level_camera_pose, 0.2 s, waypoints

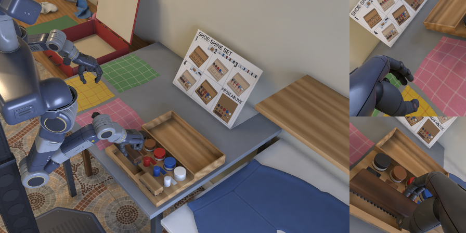R -125 1178 1088, 1 100 0, 77 -1 64, 34, tips 16 22 124, 23 72 125, 6 71 125, -10 43 56, -22 42 51. L -326 1107 1431, 0 100 -1, -96 0 -28, 35, tips 15 -22 125, 24 -71 125, 6 -72 126, -10 -40 66, -22 -39 60. Base. Camera 1290, 3 67 74, 100 -4 0
R469795522501600500577499564034t500500500i500500500m500500500r500500500l500500500 L418777608500600499404500472035t500500500i500500500m500500500r500500500l500500500 B500500500

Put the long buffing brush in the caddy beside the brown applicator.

R468800522500600500577500564020t502528492i499486497m500486495r500499500l501500500 L418777608500600499404500472034
